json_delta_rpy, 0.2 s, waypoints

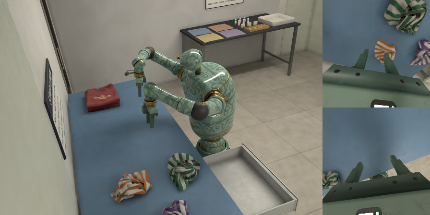R 458 -196 1087, 9 -2 -100, -23 -97 0, 80. L 508 228 1099, 14 2 -99, -8 100 1, 44. Base. Camera 789 1519 1986, -23 -83 -51, -94 32 -9

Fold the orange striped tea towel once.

{"right": {"position": {"x": -0.1, "y": 0.3, "z": 0.1}}, "left": {"position": {"x": -0.1, "y": 0.4, "z": -0.1}}, "base": {"forward": 14.0, "left": 0.7, "turn_left": 0.0}}
